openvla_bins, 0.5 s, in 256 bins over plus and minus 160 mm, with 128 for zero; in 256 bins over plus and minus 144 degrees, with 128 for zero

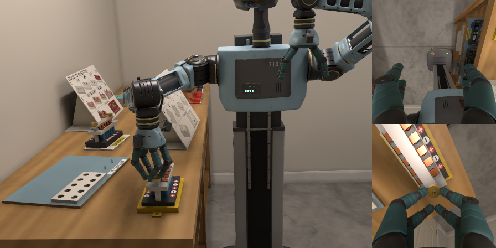R -91 135 1061, 6 96 28, 82 11 -56, 18, tips 19 -18 131, 19 17 131, -19 9 128, -19 -7 128. L 356 -154 1202, 5 96 28, -99 3 10, 112, tips 19 66 131, 19 -66 131, -19 -66 131, -19 66 131. Base. Camera 1390, -5 -96 -28

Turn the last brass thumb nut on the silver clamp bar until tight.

126 128 130 128 135 130 8 128 125 130 128 132 130 128 132 130 128 123 130 128 128 128 128 128 128 255 128 128 128 128 128 128 128 128 128 128 128 128 128 128 128
